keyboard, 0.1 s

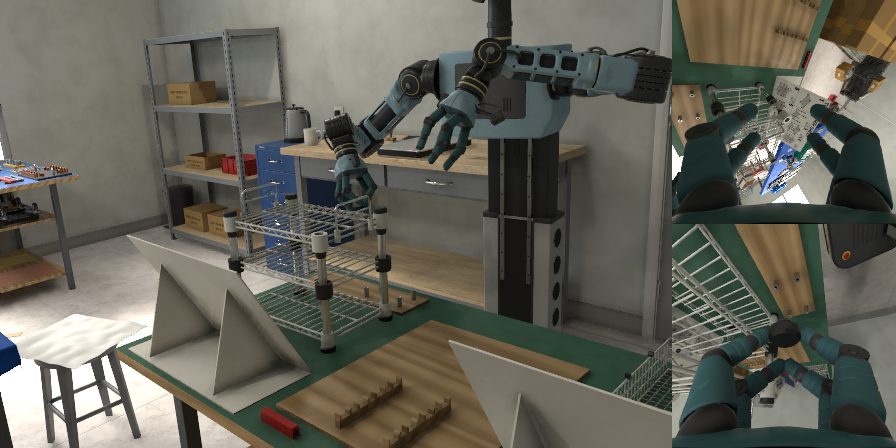R 37 387 1592, 19 87 -46, 91 2 40, 26, tips 18 -20 130, 19 22 131, -19 6 126, -19 -4 126. L 184 209 1250, -55 79 -27, -40 -53 -75, 54, tips 18 35 131, 19 -35 131, -19 -35 131, -19 35 131. Base. Camera 627, -2 26 96, 100 7 0

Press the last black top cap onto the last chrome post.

R> a9 r24 s7 k1 e2 l1 x15 L> x1
